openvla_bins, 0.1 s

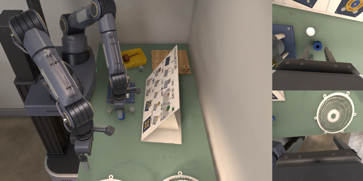R -168 219 936, 0 69 73, 0 73 -69, 110. L -77 107 1331, 1 69 72, -1 72 -69, 48. Base. Camera 1086, 0 -69 -73

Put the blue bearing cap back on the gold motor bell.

128 128 128 128 128 128 255 128 133 133 128 128 128 111 128 128 128
